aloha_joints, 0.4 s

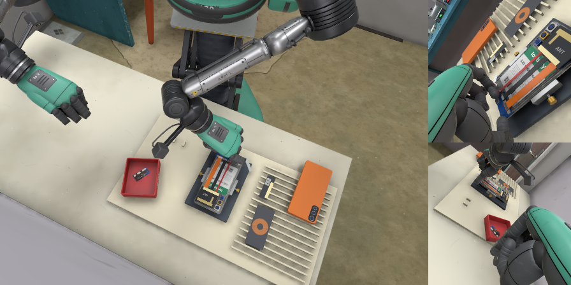R joints 88 64 -57 95 119 -74 -44, 536 -207 129, 5 19 -98, 27 94 20, 0, tips 21 44 80, 18 47 124, 6 44 74, -10 40 67, -23 39 60. L joints 131 12 -124 86 98 -101 130, 534 118 31, -16 9 -98, -32 -95 -3, 17, tips 16 -24 107, 17 -68 108, 7 -44 66, -10 -41 59, -21 -41 53. Torso joints 164. Base. Camera 836 132 720, -43 -6 -90, -18 98 2
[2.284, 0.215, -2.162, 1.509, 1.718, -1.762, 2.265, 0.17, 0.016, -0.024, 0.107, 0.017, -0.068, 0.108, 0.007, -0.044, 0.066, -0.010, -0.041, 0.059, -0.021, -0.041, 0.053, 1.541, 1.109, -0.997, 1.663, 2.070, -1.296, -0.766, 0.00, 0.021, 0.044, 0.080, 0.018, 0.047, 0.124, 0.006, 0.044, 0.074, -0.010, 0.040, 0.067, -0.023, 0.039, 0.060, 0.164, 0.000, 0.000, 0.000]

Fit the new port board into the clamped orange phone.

[2.276, 0.224, -2.162, 1.491, 1.724, -1.770, 2.223, 0.02, 0.017, -0.028, 0.106, 0.018, -0.063, 0.106, 0.007, -0.044, 0.066, -0.010, -0.041, 0.059, -0.021, -0.041, 0.054, 1.542, 1.108, -0.997, 1.662, 2.069, -1.296, -0.765, 0.00, 0.021, 0.044, 0.081, 0.017, 0.048, 0.125, 0.006, 0.044, 0.074, -0.010, 0.040, 0.067, -0.022, 0.039, 0.060, 0.164, 0.000, 0.000, 0.000]
